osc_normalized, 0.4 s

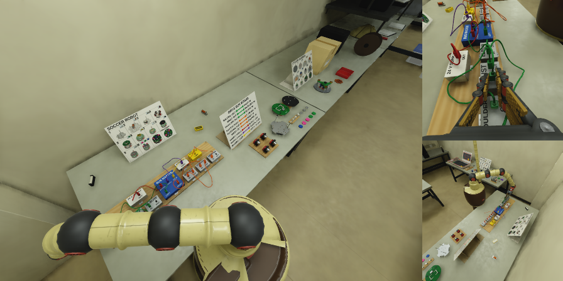R 489 340 82, -7 -79 -61, -100 9 0, 15. Base. Camera 35 149 1074, 44 -42 -79, -69 -72 1

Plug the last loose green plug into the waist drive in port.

[-0.008, 0.003, -0.009, 0.017, 0.005, 0.005, 1.00, 0.000, 0.000, 0.000]
